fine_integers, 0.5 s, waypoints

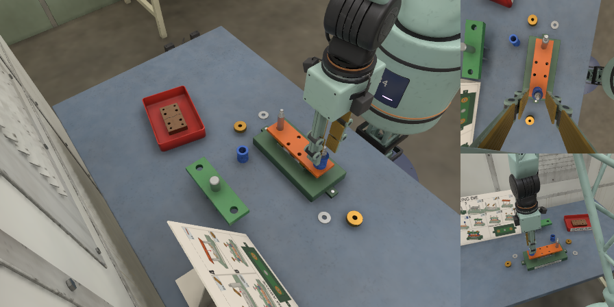R 502 96 136, 1 0 -100, -100 1 -1, 48. Base. Camera 929 376 790, -31 -50 -81, -81 59 -6
50168,9574,13586,-22074,22239,-101,4755,0,0,0

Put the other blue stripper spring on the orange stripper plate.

53617,4194,18540,-22124,22278,-5,4755,0,-18,-5
